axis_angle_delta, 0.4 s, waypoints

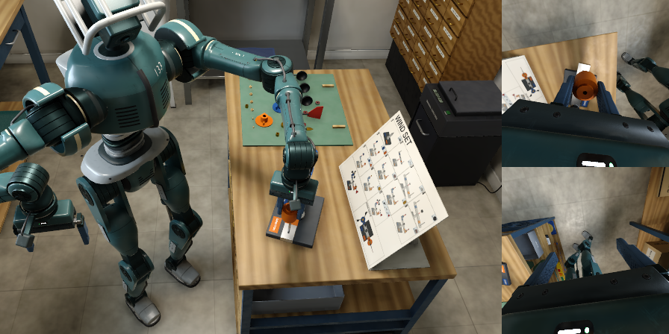R 258 -387 300, 0 -1 -100, -62 -78 1, 110. L 580 73 249, 1 -1 -100, -92 -39 -1, 41. Base. Camera 931 -548 1182, -42 53 -74, 76 65 4

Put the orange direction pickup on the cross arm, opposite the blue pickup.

right position: 0.0 0.0 0.0
left position: -0.3 1.8 -1.5; rotation: -0.34 0.76 0.56 0.1; gripper: 3.1
base: 0.0 0.0 0.0
